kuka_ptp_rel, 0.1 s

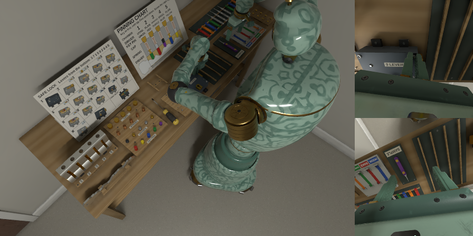R joints 119 69 -118 126 -116 97 -144, 370 -306 1048, 0 0 -100, 17 99 0, 83. L joints 69 1 -82 80 100 -113 -79, 426 -58 915, 0 0 -100, -23 -97 -1, 7. Torso joints 378. Base. Camera 28 653 1950, 25 -37 -89, -78 -63 4

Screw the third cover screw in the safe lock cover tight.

R: PTP_REL {A1 0.09, A2 0.01, A3 0.03, A4 0.00, A5 0.04, A6 0.09, A7 -0.05}
L: PTP_REL {A1 -1.12, A2 -0.32, A3 1.60, A4 -0.18, A5 -0.34, A6 -1.94, A7 -12.59}
L: GRIP(0.0)
